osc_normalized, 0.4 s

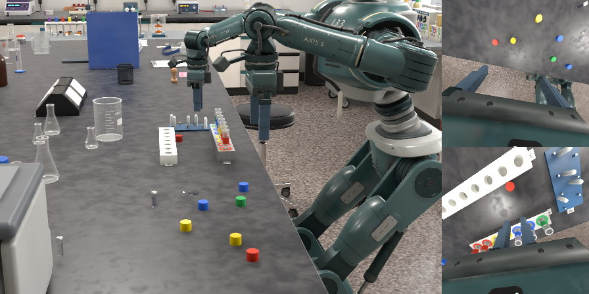R 463 -288 118, -1 0 -100, -24 -97 0, 22. L 387 458 253, 0 -1 -100, -1 -100 1, 110. Base. Camera 600 1770 613, -10 -95 -29, -99 10 0

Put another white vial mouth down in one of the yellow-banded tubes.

[0.221, -0.514, -0.144, -0.002, 0.004, -0.240, 0.60, 0.000, 0.000, 0.000, 0.000, 0.000, 0.000, -1.00, 0.000, 0.000, 0.000]
